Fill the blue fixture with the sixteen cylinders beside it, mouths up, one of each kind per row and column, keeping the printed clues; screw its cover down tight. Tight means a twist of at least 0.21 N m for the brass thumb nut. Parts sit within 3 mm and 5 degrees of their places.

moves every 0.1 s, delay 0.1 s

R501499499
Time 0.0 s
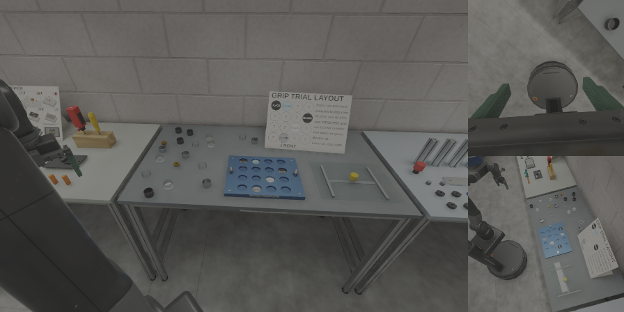C538 R378604352500600500574500567110e437516287 E458538

B502499497
B507498489
R500500501 B514496477
B522494466
B529491455
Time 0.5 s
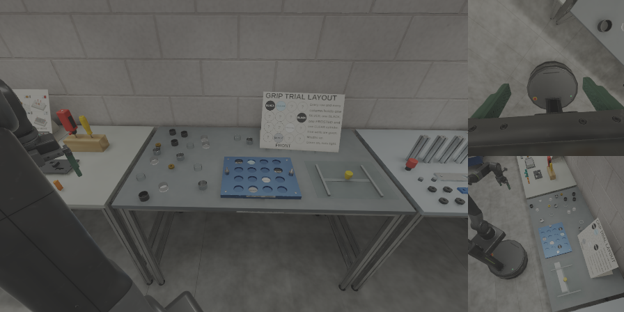C537 R378604352500600500574500567110e437516288 E458538

B534489446
B539487438
B543485432
B546484426
B547483423
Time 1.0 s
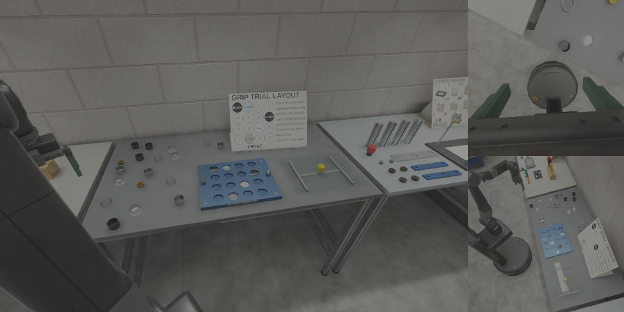C538 R378604352500600500574500567110e438516284 E458538

B548483421
B548483422
B548483423
B546484427
B542486432
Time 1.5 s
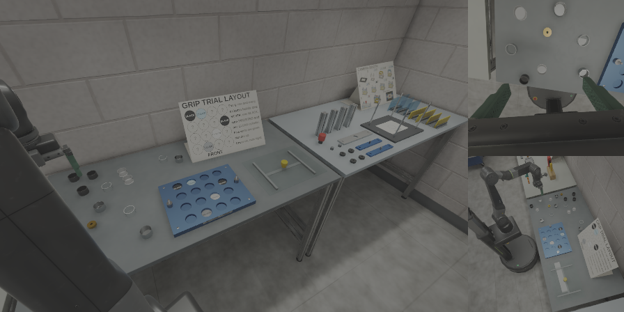C538 R378604352500600500574500567110e438516287 E458538

B537487440
R502499498 B532489448
B527491457
B520494467
B513496479
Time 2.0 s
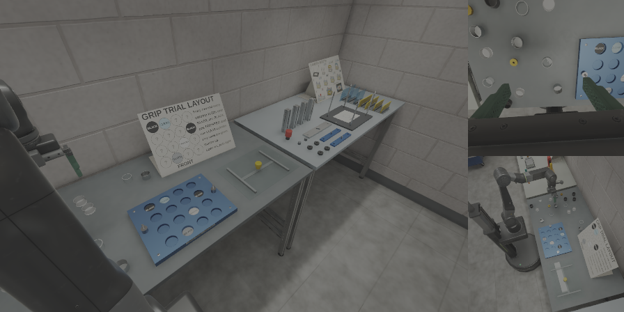C538 R378604351500600500574500567110e438516287 E458538

B506498490
hold
hold
hold
hold
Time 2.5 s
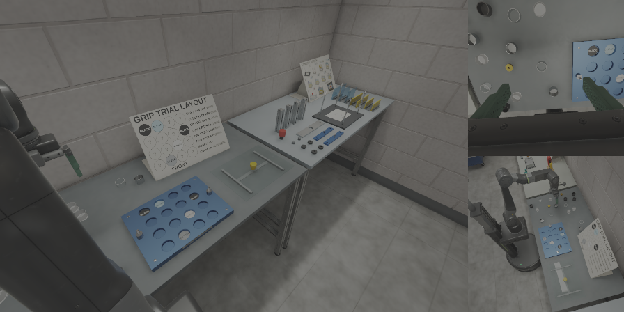C538 R378604352500600500574500567110e437516287 E458538

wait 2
E505501
E526507
E558515
E591524
E614530
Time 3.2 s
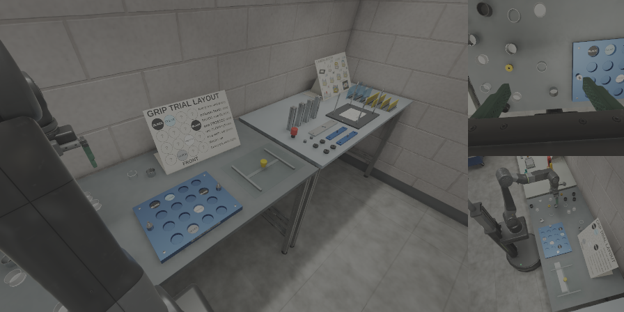C540 R397603367500600500583500556110e446515295 E466540

E620532
E608528
E579521
hold
hold
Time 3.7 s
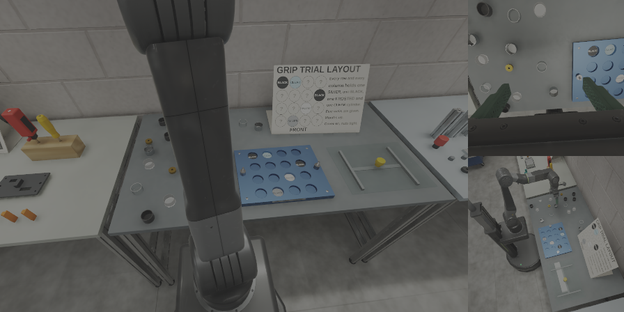C548 R485600401500600500600500504110e489512314 E498548

hold
hold
hold
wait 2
R499514496500500500460
R497529492500500500460
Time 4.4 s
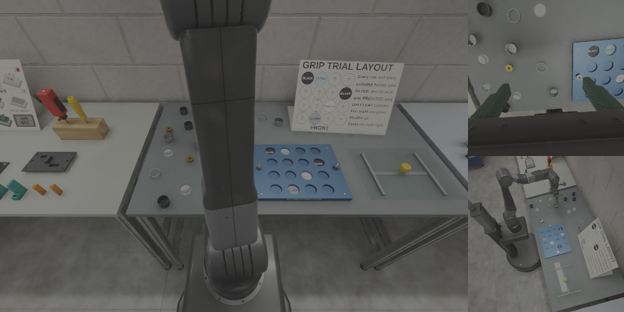C549 R491601402500600500600500500110e492512315 E500549

R496540489500500500460
R496544488500500500460
R495547488500500500474
R495548487
R495548487
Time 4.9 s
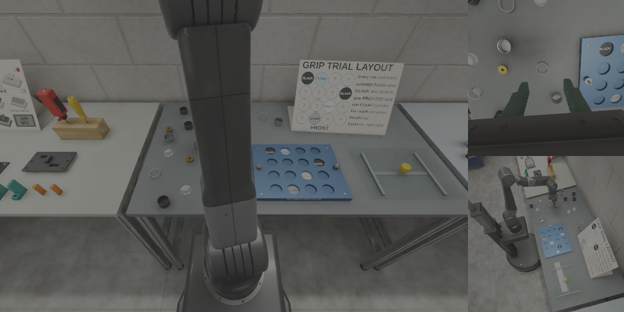C549 R489624396500600499600500500052e490514321 E500549

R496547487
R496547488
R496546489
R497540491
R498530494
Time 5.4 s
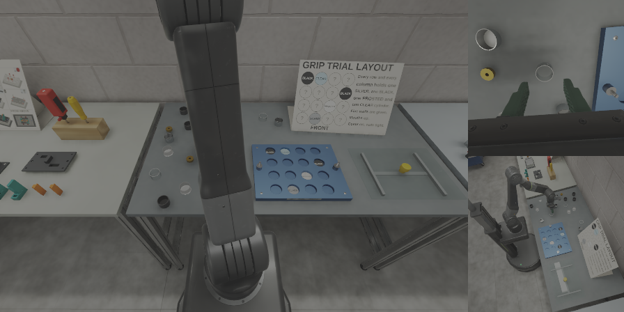C549 R487650390500600499600500500052e485519334 E500549

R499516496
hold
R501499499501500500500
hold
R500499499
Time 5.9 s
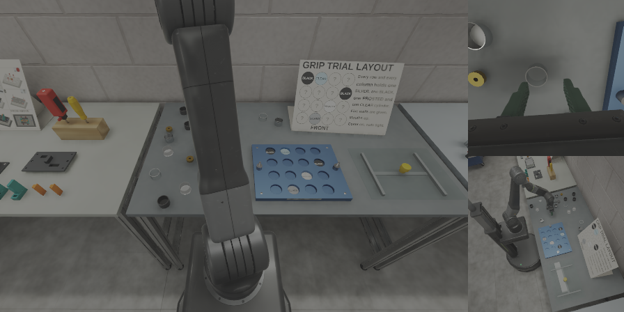C549 R486656389500600500600500500052e484521337 E500549

hold
R498500500
R489502502
R479505505
R474509507
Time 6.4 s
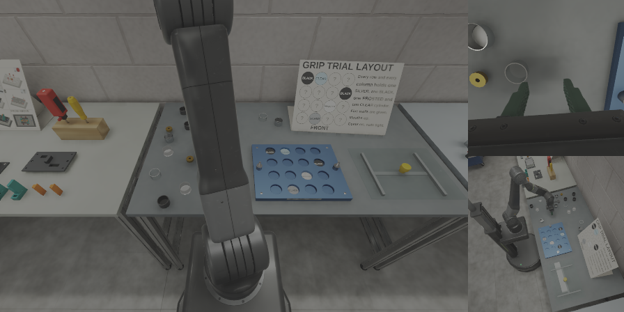C549 R483657390500600500600500500052e481522338 E500549

R474513507500500501500
R483518504
R494520502
R499514500
hold
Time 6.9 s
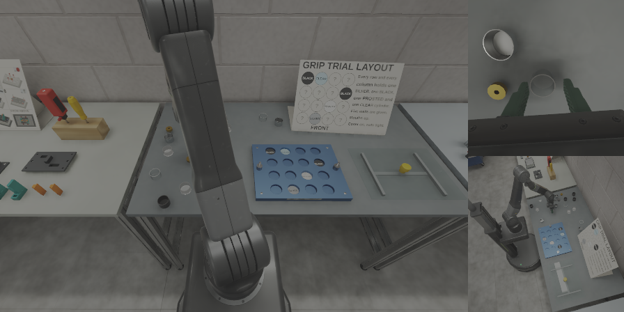C549 R474666392500600500600500499052e475528345 E500549

hold
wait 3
R501499499
hold
R501499498
hold
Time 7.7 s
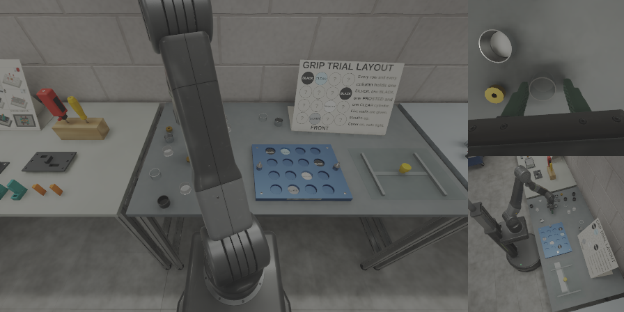C549 R474666392500600500600500500052e475528345 E500549

hold
hold
R500499500500500500482
hold
hold
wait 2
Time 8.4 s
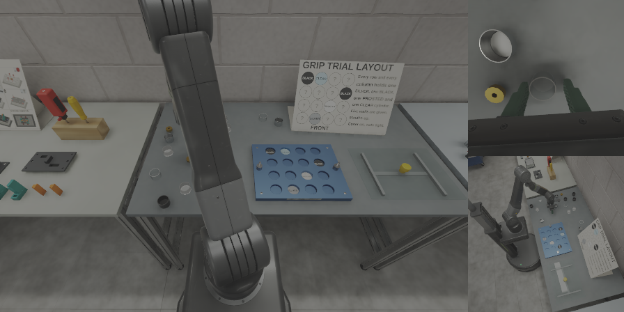C549 R474666392500600500600500500049e475528345 E500549

hold
hold
R501499499500500500496
R502491499
R503475498
R509462495
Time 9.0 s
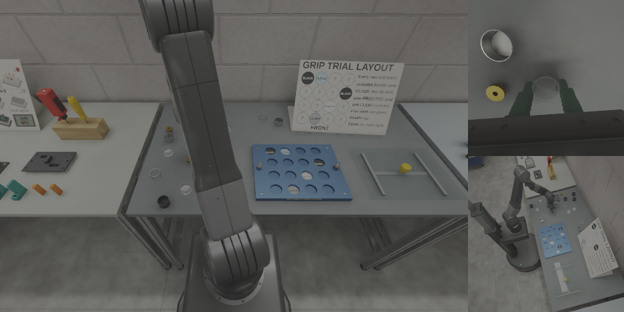C549 R475661392500600500600500500038e477525341 E500549

R520458491
R533464487
R543475483
R548486480
R550494479500500499500
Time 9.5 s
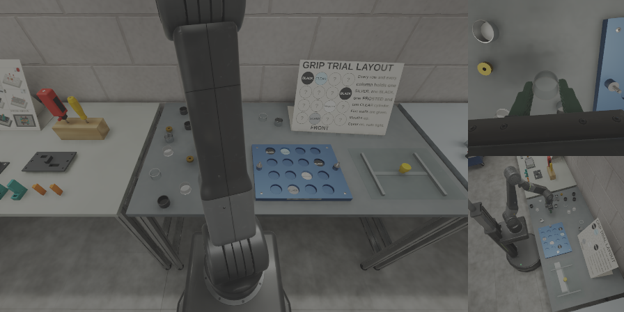C549 R495645384499600500600501500038e489515326 E500549

R552499479
R552500479
R552501480
R552503480
R550510480
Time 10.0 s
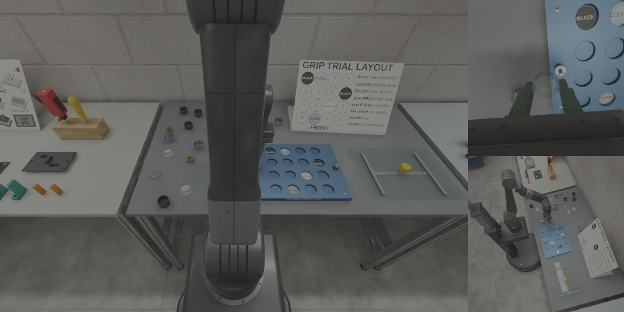C549 R520645374499600500600501500038e500513321 E500549

R546520481
R535528486
R520532492
R508526497
R502513499
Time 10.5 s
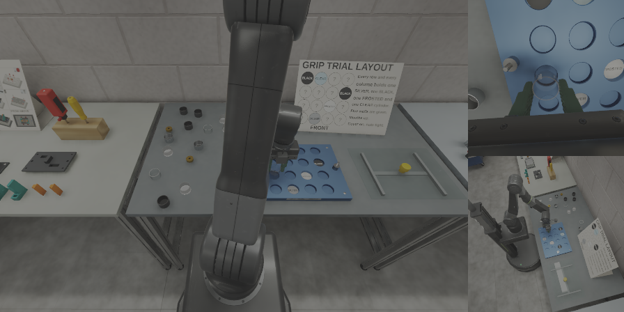C549 R536658368500600500600500500038e509519332 E500549

hold
hold
R499499499
hold
hold
R499500499
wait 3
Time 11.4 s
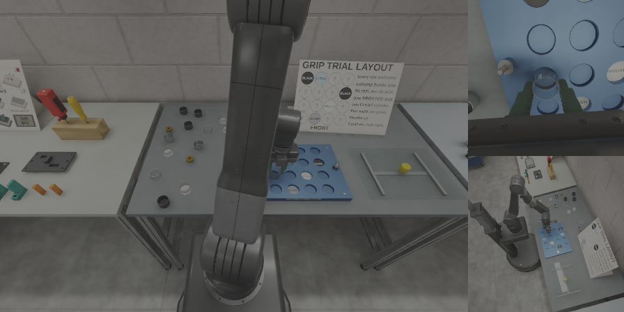C549 R536659368500600500600500500038e510519333 E500549

R499501500
R498503500
R498504500
R499505500
R500505500
R500505499
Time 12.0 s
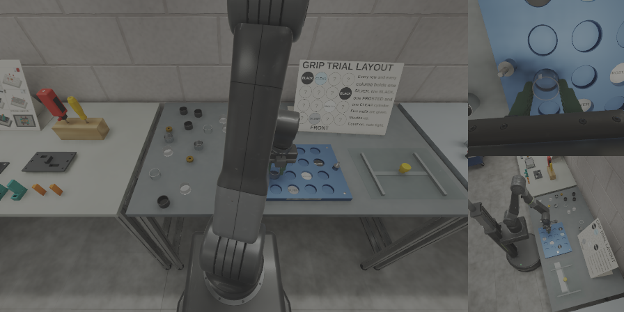C549 R535662368500600500600500500038e510520336 E500549

R499505499
R499504499
hold
hold
R500500499500500500514
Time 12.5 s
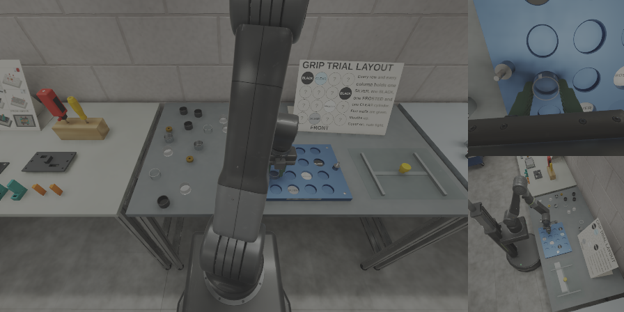C549 R535663368500600500600500500038e510521337 E500549

hold
hold
hold
R499500500
hold
R500498500
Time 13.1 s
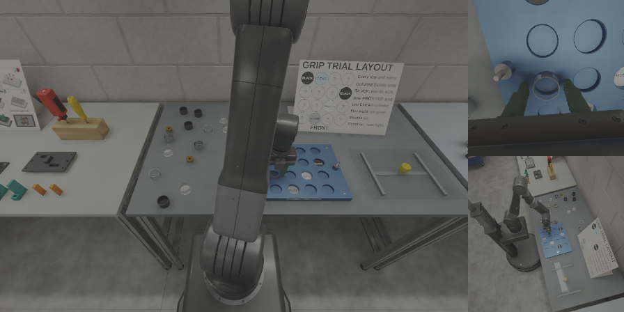C549 R535664368500600500600500499052e510521337 E500549

R499488499
R497475498
R486468496
R474469493
R464477491
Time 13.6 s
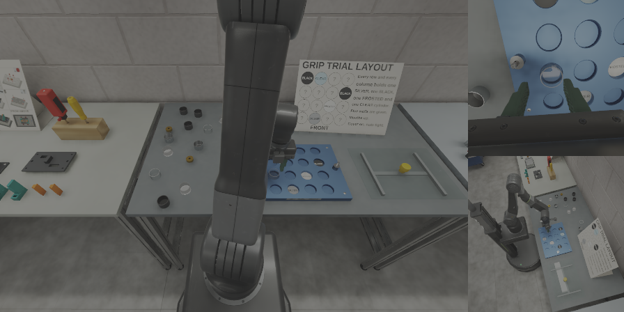C549 R529652367500600500600500500052e504515324 E500549

R458487490
R454495488
R453500488
R454505489
R457510490
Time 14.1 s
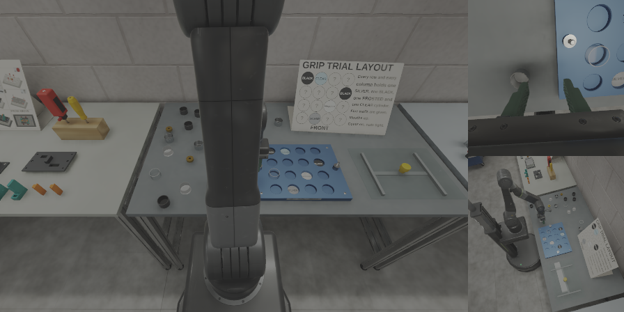C549 R505649361501600500600499500052e494511314 E500549

R469517492
R483520496
R493514499
R498505499
hold
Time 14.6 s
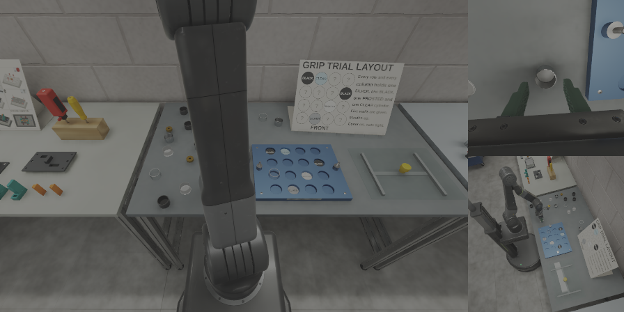C549 R496656359500600500600500500052e489514320 E500549

hold
hold
hold
R501501500
hold
hold
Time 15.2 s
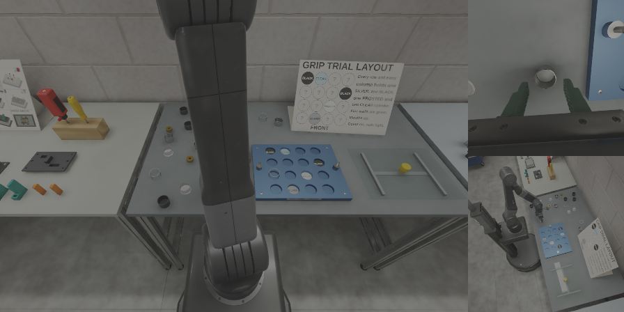C549 R497656359500600500600500500052e489514321 E500549

hold
R500509500
R499519499
R499523499
R499520499
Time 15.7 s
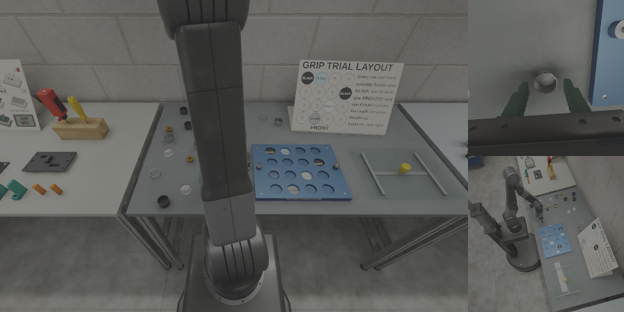C549 R496664359500600500600500499052e487517329 E500549

R499512499
hold
hold
hold
R501499500500500500482
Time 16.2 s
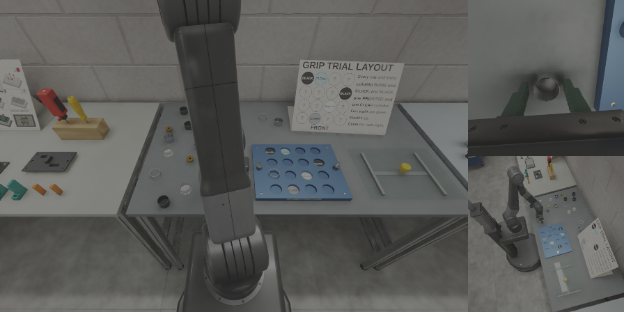C549 R496666359500600500600500500052e486519333 E500549

hold
hold
hold
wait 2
R500497499
R504484499
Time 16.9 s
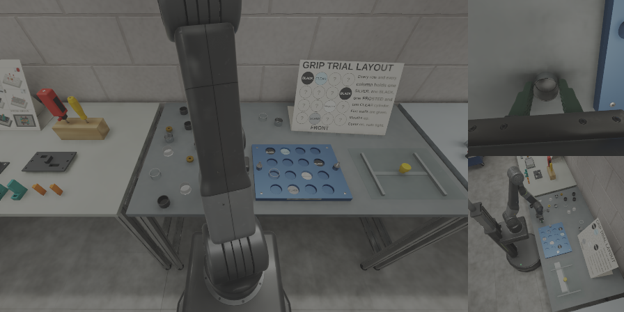C549 R496666359500600500600500500038e486519333 E500549

R512471498
R528470496
R544478495
R554488495
R557495495
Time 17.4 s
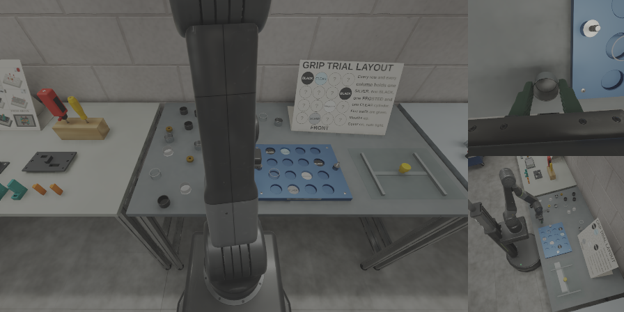C549 R510654358499600500600501500038e498512318 E500549

R557499495
R557501494
R557503494
R554506494
R542513495
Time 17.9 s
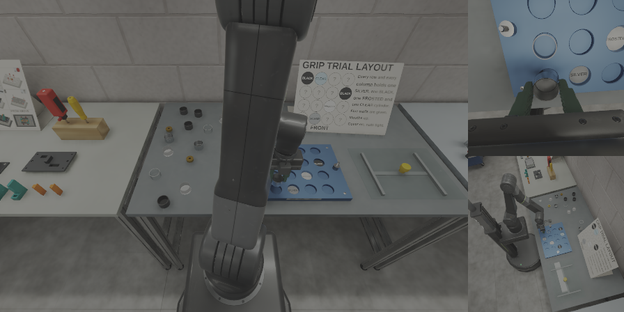C549 R541654355499600500600501499038e512515322 E500549

R528518497
R513514499
R504505499
hold
hold
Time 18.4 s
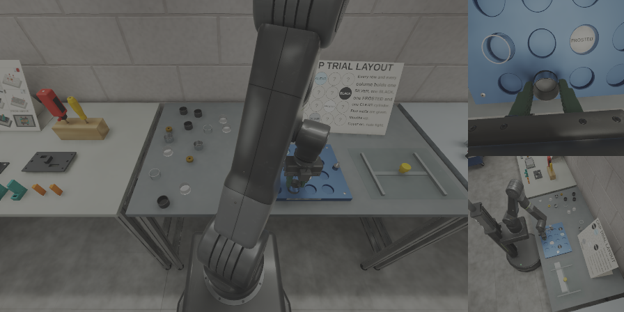C549 R551659353500600500600500500038e518518327 E500549

R499500500
hold
hold
R499500500
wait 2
R499499499
hold
R499500499
R499503499
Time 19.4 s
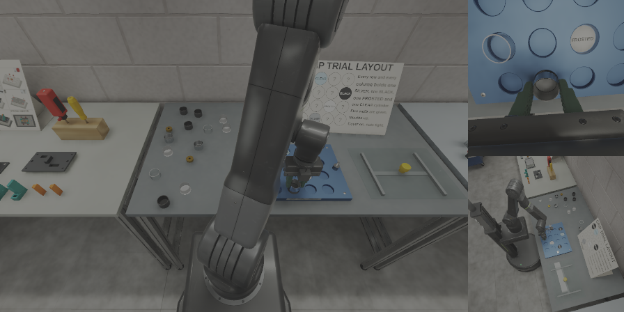C549 R551659353500600500600500500038e518518327 E500549

R499505499
R499505499
R499505499
R500505500
R499505500
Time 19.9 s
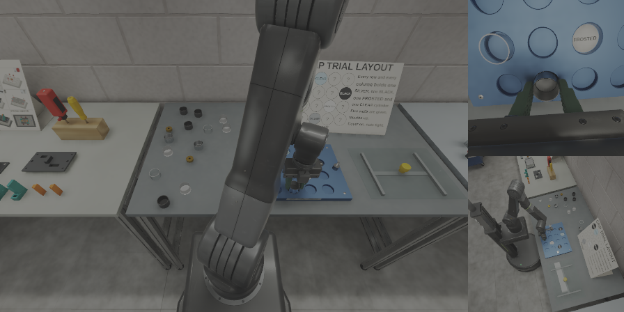C549 R550662353500600500600500500038e520519330 E500549

R499504499
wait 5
R500500499
hold
hold
hold
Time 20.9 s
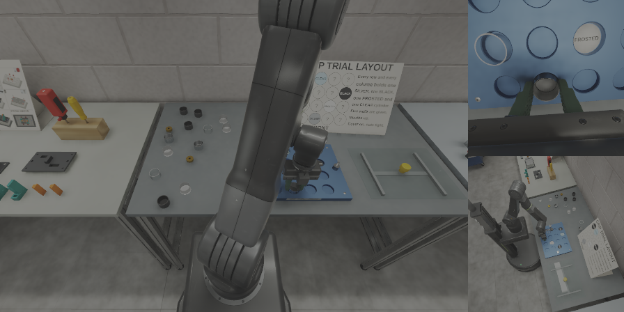C549 R551663353500600500600500500038e520520331 E500549

R499500500500499500514
hold
hold
hold
hold
R500499499
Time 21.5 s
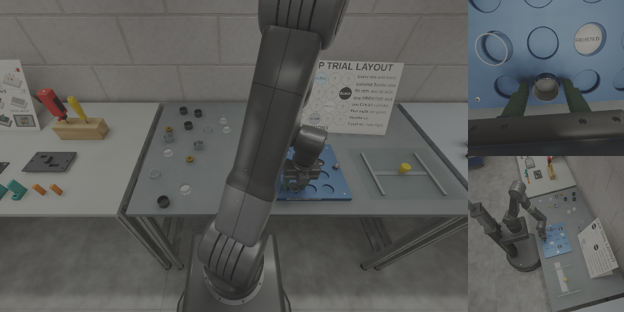C549 R550663353500600500600500500052e520520331 E500549

R499491499
R497476499
R485467500
R469468500
R455477500
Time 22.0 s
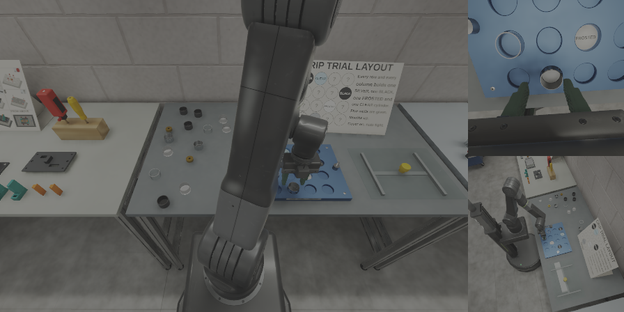C549 R542650353500600500600500500052e511514319 E500549

R449487500
R446494501
R445498502
R445500501
R445501500
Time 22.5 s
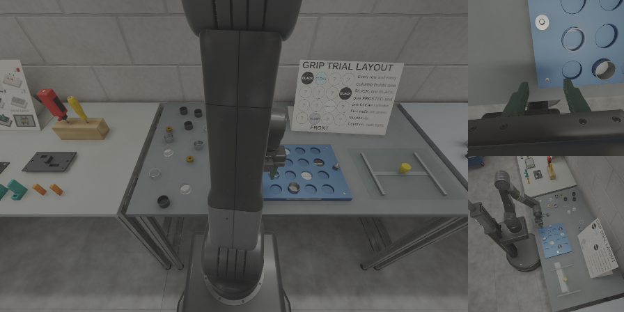C549 R516648354501600500600499500052e498510309 E500549

R445501501
R445500501
R445500501
R445500501
R445501502
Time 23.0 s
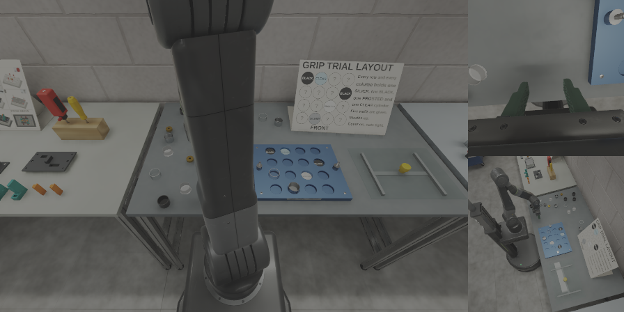C549 R486648355501600500600499500052e489510307 E500549

R445501502
R446503501
R446506501
R454512501
R469520501
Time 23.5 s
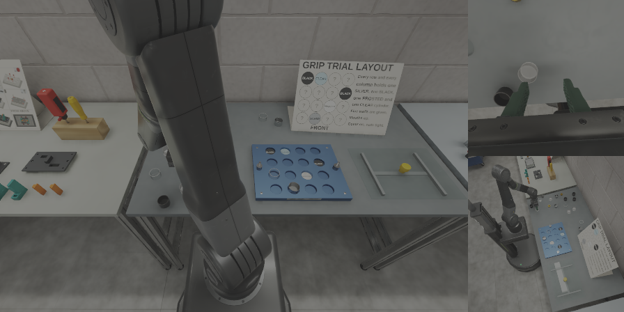C549 R459651356501600500600499500052e476513311 E500549

R484519501
R494510501
R499502500
hold
hold
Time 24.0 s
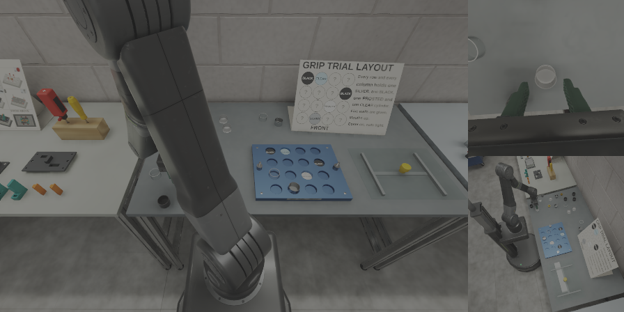C549 R454656356500600500600500500052e471515316 E500549

hold
hold
R502500500
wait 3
R500510499
R500520499501501500500
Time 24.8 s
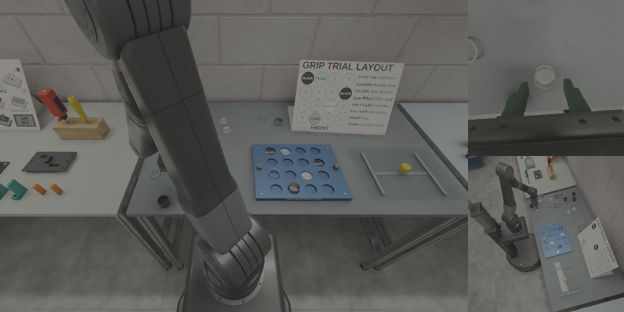C549 R454656356500600500600500500052e469516317 E500549

R500523499
R500520498
R500512499500500500500
hold
hold
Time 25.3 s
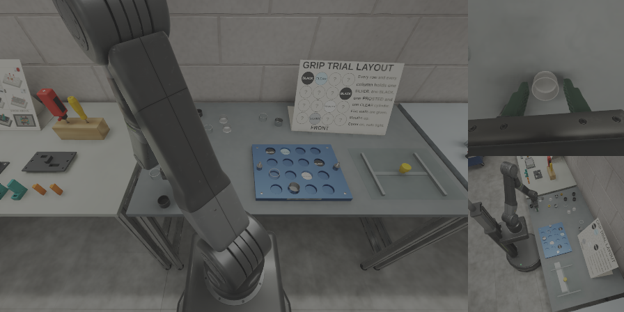C549 R454666355500600500600500499052e462521324 E500549

hold
R501500499500500500482
hold
hold
R500499500
